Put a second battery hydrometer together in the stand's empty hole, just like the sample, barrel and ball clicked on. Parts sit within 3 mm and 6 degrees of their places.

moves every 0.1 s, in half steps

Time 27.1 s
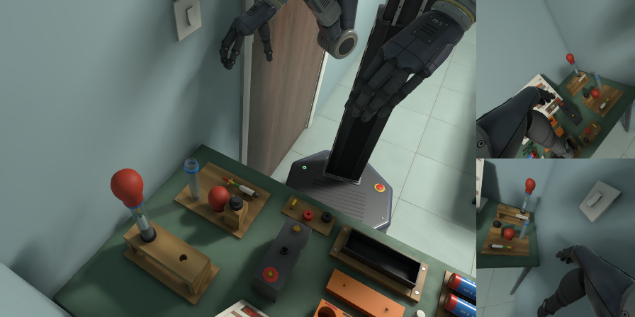C549 R507619430498599485410491457097t515488623i521606624m504606625r487607622l472604602e574629476 L557586356484599502577511563096t515512623i521394624m504394625r487393622l472396602e645589372

R502498501 L502498501
Rm500498500
Ri498500500m500481499r500489501l500498501
Ri496500500m500456485r500458494l502476507
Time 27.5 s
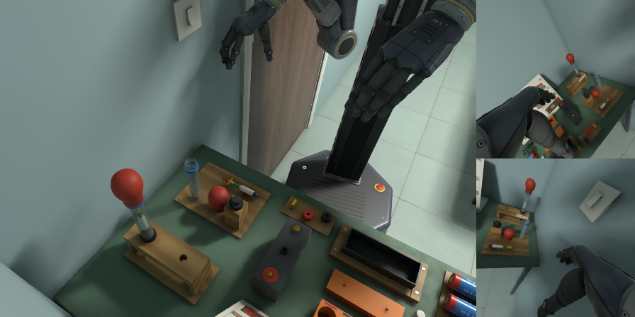C549 R507619430498599485410492457097t515488623i520606624m504593625r487599622l472602603e574629476 L557586356484599502577511563096t515512623i521394624m504394625r487393622l472396602e645589372

Ri495500500m502445462r502437467l506446496
Rm502460457r503450448l507440468
Ri498500500m502483470l505463455
Rl501489465
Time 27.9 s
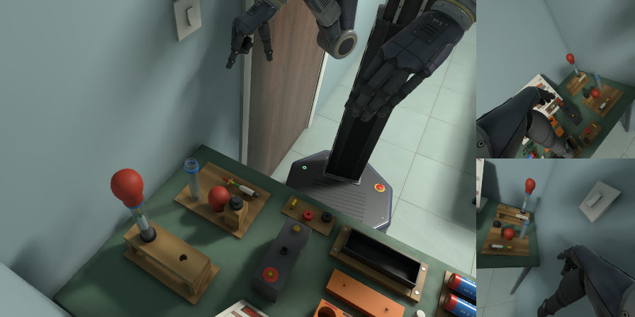C549 R507619430498599485410491457072t515488623i516605624m506544580r490539572l479538570e574629476 L557586356484599502577511563096t515512623i521394624m504394625r487393622l472396602e645589372

Rm500499494l500500486 L503500502
Rm500500495r500501495l500501494
B504502500
Rr500500498 B514506498
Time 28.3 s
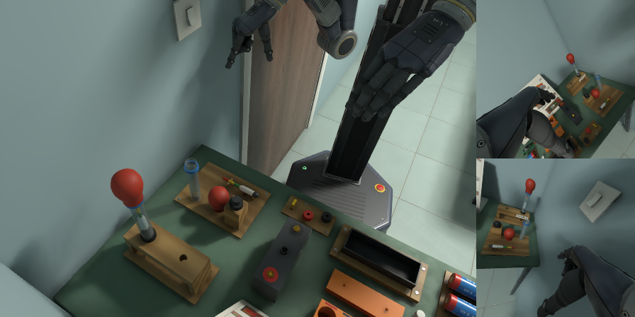C549 R507619430498599485410491458072t515488623i515605624m506543574r490540567l479539560e574629475 L557586356484599502577512563096t515512623i521394624m504394625r487393622l472396602e645589371

Rr500500499 B526511496
B537515495
B545518495
B549520495
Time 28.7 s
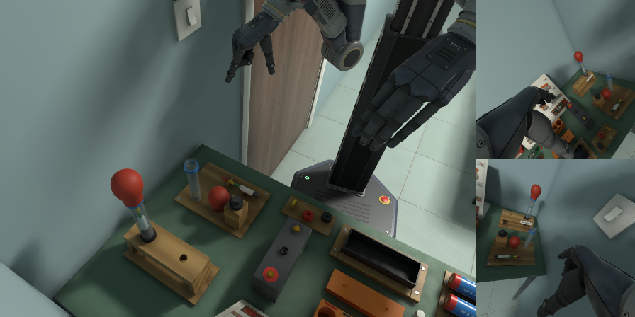C549 R507619412497599485409491459072t515488623i515606624m506543574r490540566l479539560e575629460 L556586337484599502578511562096t515512623i521394624m504394625r487393622l472396602e645590355

B547520494
B542518494
B534514496
B523509497
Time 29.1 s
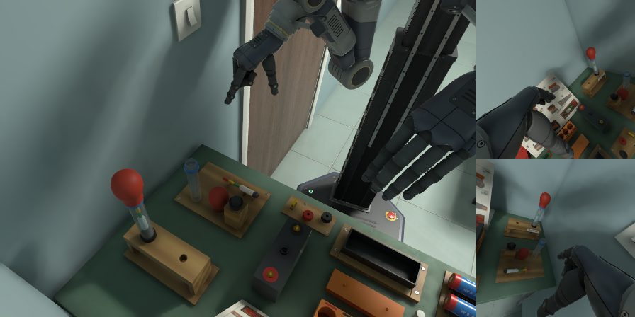C549 R508619394497599485409492460072t515488623i515606624m506543574r490540566l479539560e576629440 L555587319484599503579511560096t515512623i521394624m504394625r487393622l472396602e644589334

hold
hold
hold
R501500506
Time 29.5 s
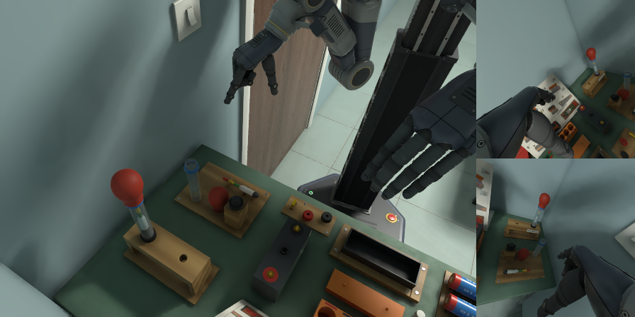C549 R507619396497599485409491461072t515488623i515606624m506543574r490540566l479539560e576629438 L555586320484599502579512560096t515512623i521394624m504394625r487393622l472396602e644589332

hold
hold
hold
hold
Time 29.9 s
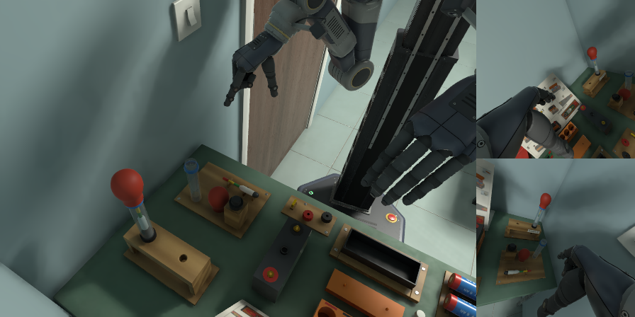C549 R507619394497599485409492460072t515488623i515606624m506543574r490540566l479539560e576629438 L555587318484599503579511560096t515512623i521394624m504394625r487393622l472396602e644589332

hold
hold
hold
R500500500502498501500
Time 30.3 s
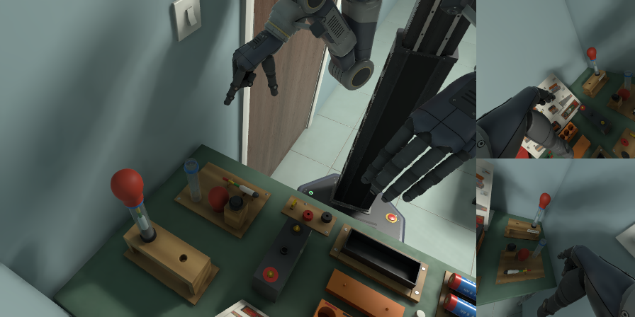C549 R507619395497599485409491460072t515488623i515606624m506543574r490540566l479539560e576629438 L555586319484599503579511560096t515512623i521394624m504394625r487393622l472396602e644589332

R494500498505494503500
R487500498508490506500
R480500498513484509500
R472500495515478513500
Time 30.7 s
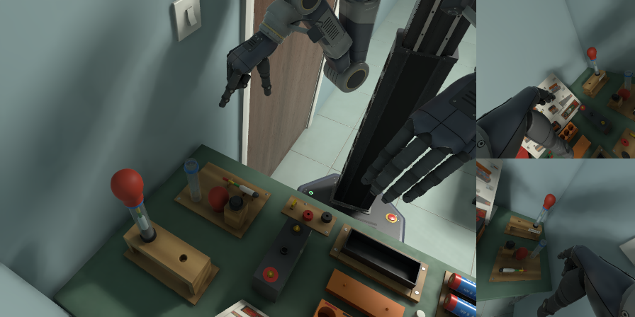C549 R503619394493599493414490451072t515488623i515606624m506543574r490540566l479539560e573629436 L555586319484599503579511560096t515512623i521394624m504394625r487393622l472396602e644589332

R465498488519474515500
R462496481520470516500e459502467
R462496474522464518500e463498455
R462496464522460518500e465496445
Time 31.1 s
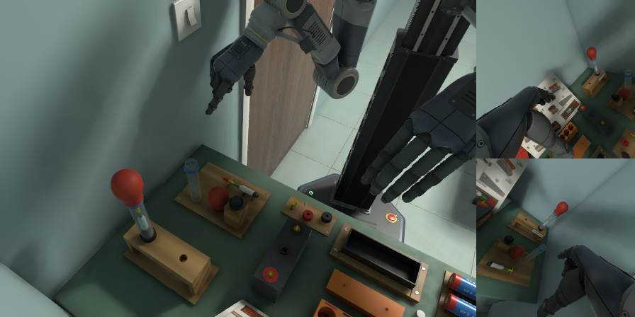C549 R494619390481598505430490429072t515488623i515606624m506543574r490540566l479539560e564630430 L555586319484599503579511560096t515512623i521394624m504394625r487393622l472396602e644590332

R466494457520458516500e470492438
R475496449518456512500e479488432
R483498440516454511500e489484427
R494502435513452509500e502480426
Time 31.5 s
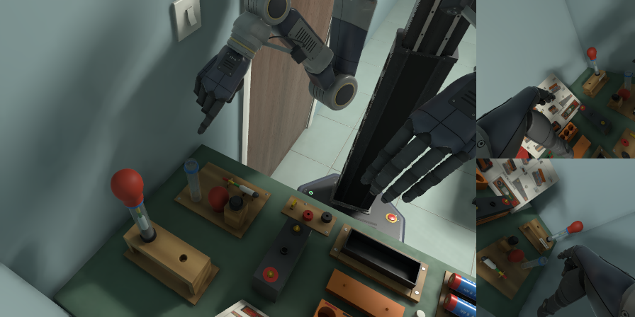C549 R488619377470595510459496409072t515488623i515606624m506543574r490540566l479539560e559627415 L555586319484599503579511560096t515512623i521394624m504394625r487393622l472396602e644589332

R507508430510450507500e513478429
R518512425508450506500e522476433
R528514427505452503500e529474437
R535516432502456501500e533474445
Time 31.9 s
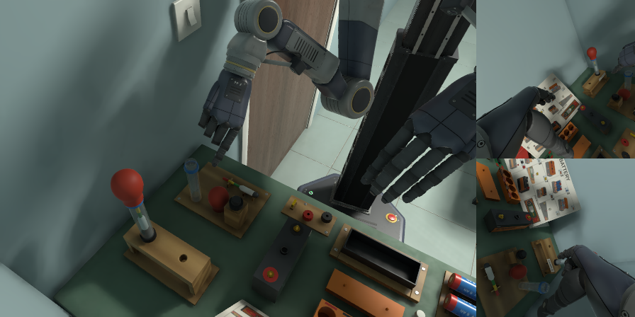C549 R492622361465593502494501400072t515488623i515606624m506543574r490540566l479539560e564622400 L555586319484599503579511560096t515512623i521394624m504394625r487393622l472396602e644589332

R540516438499460502500e533476455
R539514447499464502500e531478463
R536512459500472500500e525480471
R528508470498480499500e518486481
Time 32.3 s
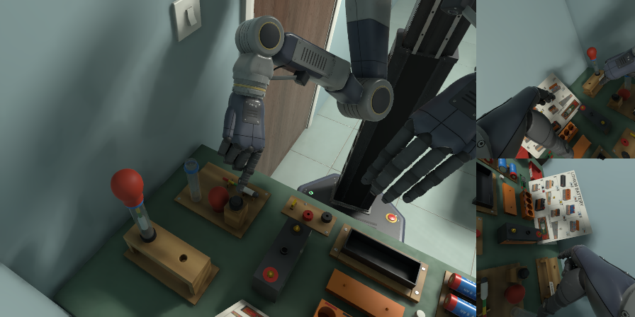C549 R499625349465593494519500402072t515488623i515606624m506543574r490540566l479539560e570617392 L555586319484599503579511560096t515512623i521394624m504394625r487393622l472396602e644589332

R517504485498490499500e510492490
R507500497500496500500e503496495
R502498501
hold
hold
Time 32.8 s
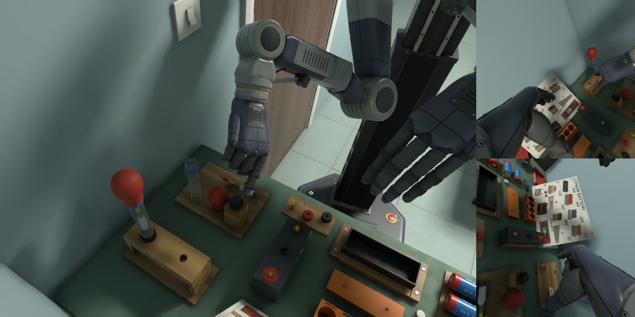C549 R501625348465593492522500403072t515488623i515606624m506543574r490540566l479539560e572616390 L555586319484599503579511560096t515512623i521394624m504394625r487393622l472396602e644589332

hold
hold
R503498502
hold
R502498504
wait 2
R503520502t500504501i500496501
R504544501t500512501i500489501
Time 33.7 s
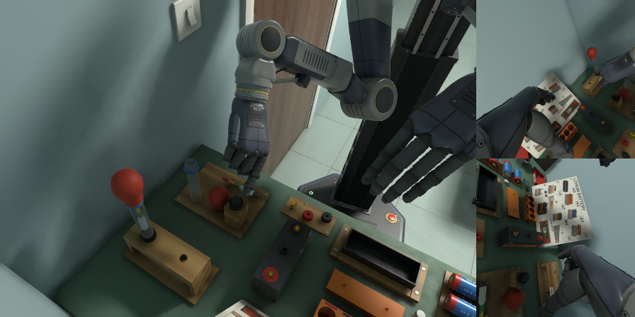C549 R501627348465593492522500403071t515489623i515604624m506543574r490540566l479539560e572617392 L555586319484599503579511560096t515512623i521394624m504394625r487393622l472396602e644589332

R503564502i500488501
R503574502t500513500i500487500e517522543
R502566501t500509500i500497500
R500548500t500513501i500487501m500500499r500500499l500500499
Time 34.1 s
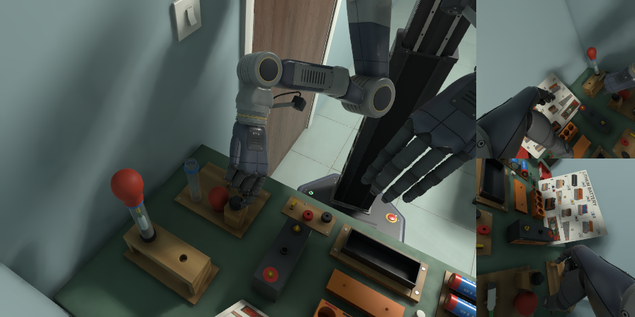C549 R501642348465593492522500403048t515504624i515589625m506543574r490540566l479539560e576622401 L555586319484599503579511560096t515512623i521394624m504394625r487393622l472396602e644589332

R501526503t500504500i500496500m501500500r500501500l501500500
Rt500513500i500486500m500500499r500500499l500500499
R502498501t501528495i502473495m500500497r500500497l500500498
Rt500497500i500503500m500500501r499500500l500500501
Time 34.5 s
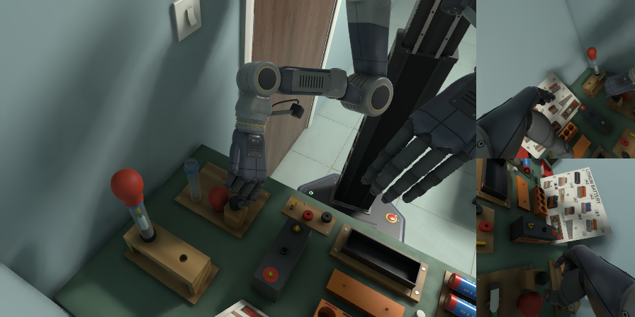C549 R501645348465593492522500403022t515521624i516572625m506543573r490540565l479539558e576623403 L555586319484599503579511560096t515512623i521394624m504394625r487393622l472396602e644589332

Rr500500501l500500501
Rm500500502
hold
hold
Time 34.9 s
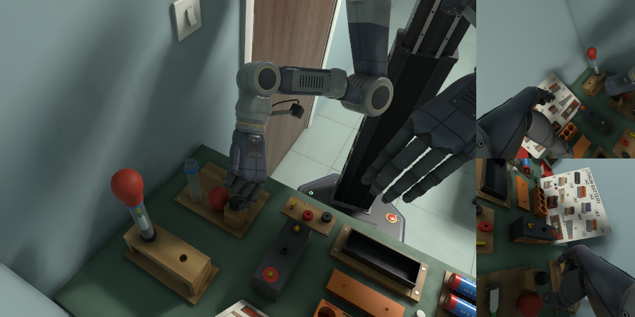C549 R501645348465593492522500403040t515509625i515584626m506543574r490540566l478539559e576623403 L555586319484599503579511560096t515512623i521394624m504394625r487393622l472396602e644589332

R500516500498502499500t500508500i500496500
R497534498t500507500
R494538498500500500500i500495500
R496534499t500503500i500495500
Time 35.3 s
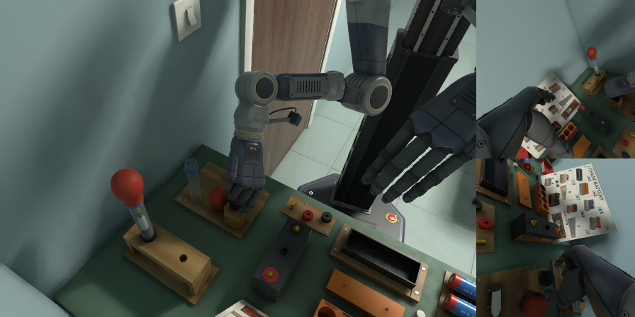C549 R500651347465594492521500402032t515516625i515580626m506543574r490540566l478539559e576624405 L555586319484599503579511560096t515512623i521394624m504394625r487393622l472396602e644589332

R499520502t500503500i500495500
Rt500503500i500495500
Rt500504500i500495500
R502498501t500505500i500495500
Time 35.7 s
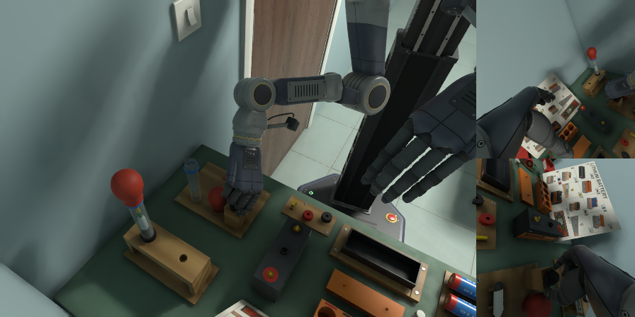C549 R500654347465593492522500402025t515519625i515574626m506543574r490540566l478539559e575624406 L555586319484599503579511560096t515512623i521394624m504394625r487393622l472396602e644589332

Rt500505500i500494500
Rt500505500i500494500
Rt500505500i500494500
Rt500505500i500497500
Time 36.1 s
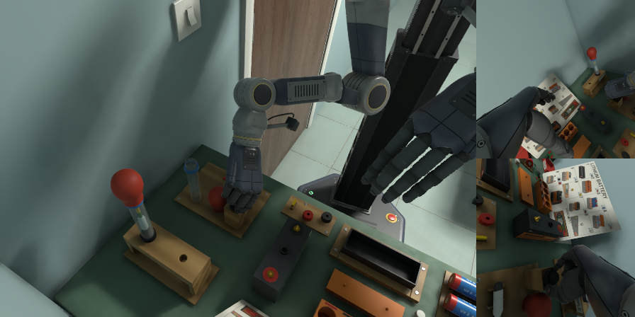C549 R500654347465593492522500402017t515524625i515568626m506543574r490540566l478539559e575624406 L555586319484599503579511560096t515512623i521394624m504394625r487393622l472396602e644589332

Rt500505499i500494499
Rt501510497i501489497m500500497r500500498l501500498
R502496501t501515496i502484495r500500497
R502476501m500500497l501501497
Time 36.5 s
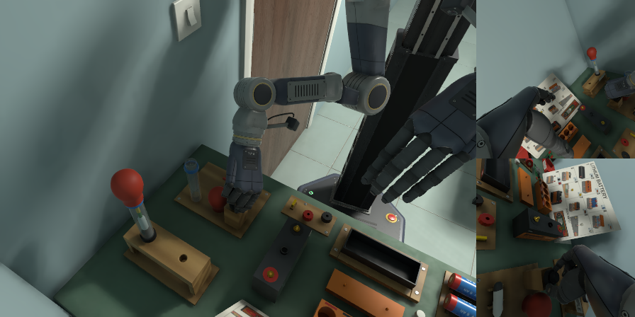C549 R500653347465593492522500402015t515525625i515566625m506543572r490540564l479539558e575624406 L555586319484599503579511560096t515512623i521394624m504394625r487393622l472396602e644589332

R502452501t501516496i502485496m500500497r500500497e499488470
R502428501m500500497r500500497l500500498e495480455
R498414499m500500497r500500497l500500498e487474445
R487418484e476464432
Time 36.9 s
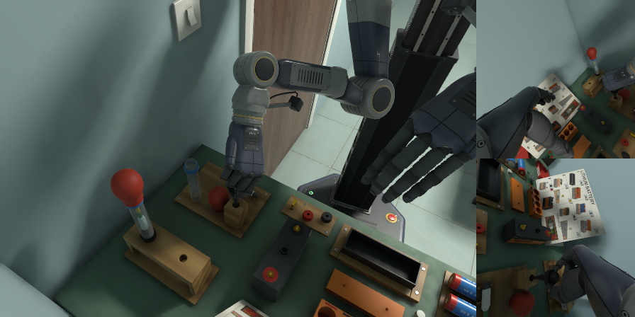C549 R499637346465593492522499402015t515525624i515567626m507544568r490540560l479540555e574620398 L555586319484599503579511560096t515512623i521394624m504394625r487393622l472396602e644589332

R472432466m500500497r500500497l500501498
R455458445
R443480431m500500497r500501498l500501498
R439492426
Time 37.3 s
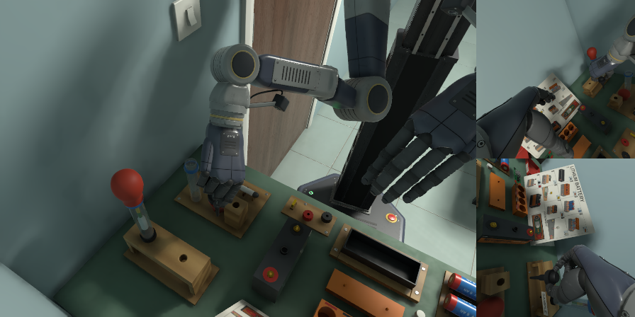C549 R488630333466594492522500402015t515525624i515567626m507544565r491541558l478541553e565611383 L555586319484599503579511560096t515512623i521394624m504394625r487393622l472396602e644589332

R440494425e449450455
R442500426m500501498r499501499l500501498e448450459
R447506432e447456471
R462516449
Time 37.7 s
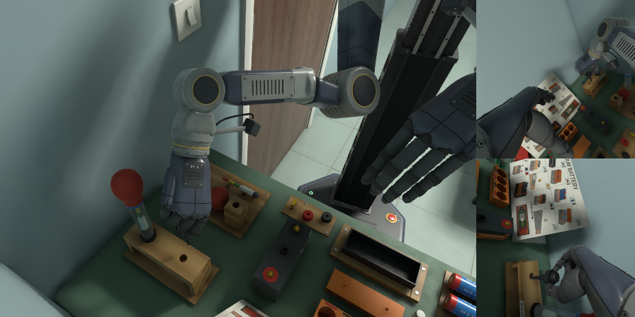C549 R475630318466594493522500402016t515525624i515567626m507544563r490542557l478542551e553600375 L555586319484599503579511560096t515512623i521394624m504394625r487393622l472396602e644590332

R478520468m500501500r500501499
R493516485
hold
hold
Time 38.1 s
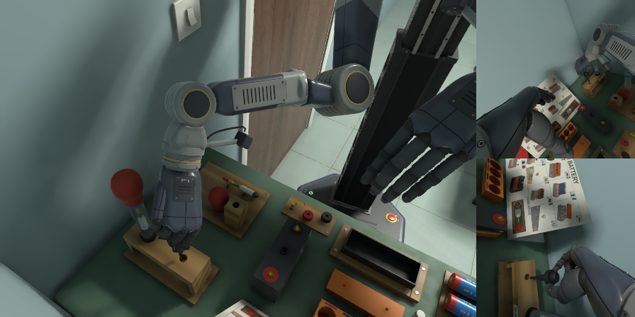C549 R473633315465593492522500402016t515525624i515567626m507545563r490542556l478542550e550599375 L555586319484599503579511560096t515512623i521394624m504394625r487393622l472396602e644589332

hold
hold
R502498501500498500500
hold
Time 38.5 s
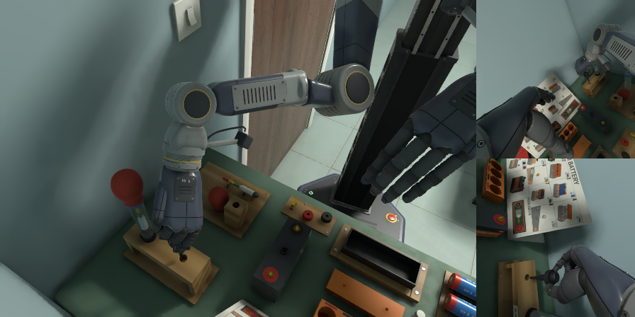C549 R473633315465593492522500403016t515525624i515567626m507545563r490542556l478542550e550599375 L555586319484599503579511560096t515512623i521394624m504394625r487393622l472396602e644589332

R503498502
hold
R505504503
R505514503498500499500
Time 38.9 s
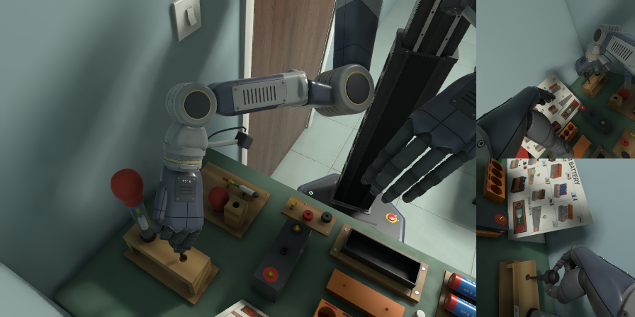C549 R473634315466594492522500403016t515525624i515567626m507545563r490542556l478542550e550599375 L555586319484599503579511560096t515512623i521394624m504394625r487393622l472396602e644589332

R503530502
R503544502
R502552501
R502556501
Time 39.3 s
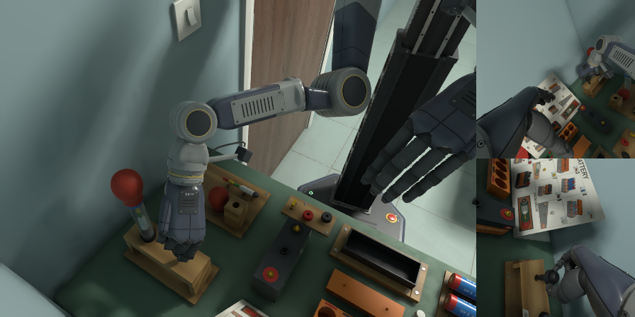C549 R473645315466594491523499403016t515525624i515567626m507545563r490542556l478542550e550602377 L555586319484599503579511560096t515512623i521394624m504394625r487393622l472396602e644589332

R502552504
R502544504e498504503
R503526502e498498499
R504506501500500500500e498498499
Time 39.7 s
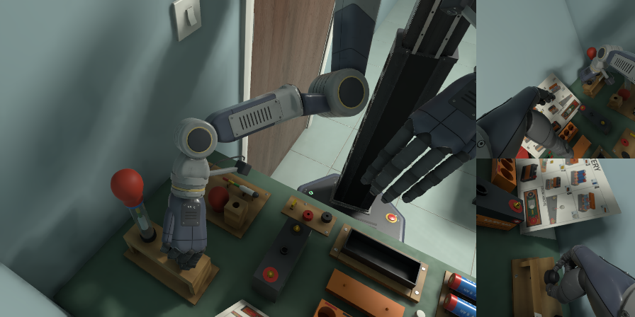C549 R474653315466594491523499403016t515526624i515567626m507545563r490542556l478542550e550604379 L555586319484599503579511560096t515512623i521394624m504394625r487393622l472396602e644589332

hold
hold
R502496501
hold
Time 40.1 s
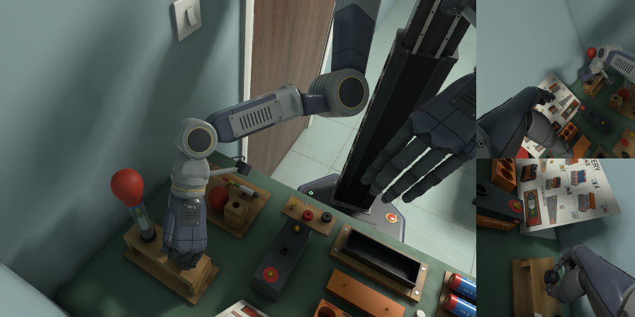C549 R474653315466594492522499403016t515526624i515567626m507545563r490542556l478542550e550604379 L555586319484599503579511560096t515512623i521394624m504394625r487393622l472396602e644589332

Rt500508498i501492498
Rt499500500i500500501
Rt500499500i500502500
Rt500497500i500502500
